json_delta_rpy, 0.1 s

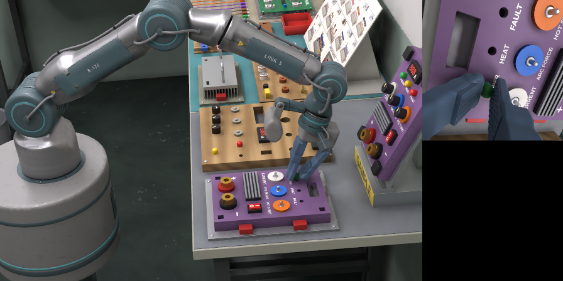R 560 -317 855, -31 9 -95, -90 28 33, 12. Base. Camera 2 -1546 1827, 24 81 -54, 94 -33 -7

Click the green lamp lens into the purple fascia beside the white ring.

{"arm": {"position": {"x": -0.3, "y": -1.0, "z": 0.0}, "grip": 0.08}}
